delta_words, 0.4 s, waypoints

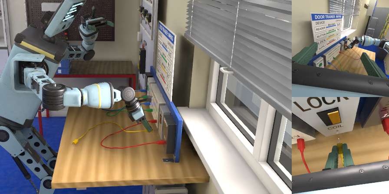R 41 693 1455, 55 84 6, 12 -1 -99, 13. L -237 320 2040, 57 7 -82, -82 15 -56, 110. Base. Camera 764, 1 35 94, 100 -4 0

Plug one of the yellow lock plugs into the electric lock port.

R right 15 up 1 away 1 close 13 L right 0
